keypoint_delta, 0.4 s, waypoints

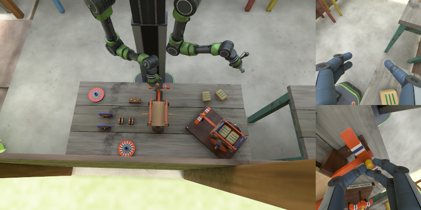R -8 1146 573, 35 93 9, 41 -24 88, 3, tips 0 -12 143, 12 18 147, -12 -1 142. L 539 1068 692, 56 76 34, 38 12 -91, 73, tips 0 46 145, 12 -45 146, -12 -44 146. Base. Camera 1302, -2 94 35, 100 2 0

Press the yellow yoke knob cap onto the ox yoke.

R500483501493504485507495516t500492503i500502500m500519504 L499500500t500499499i500500500m500500500 B500501500
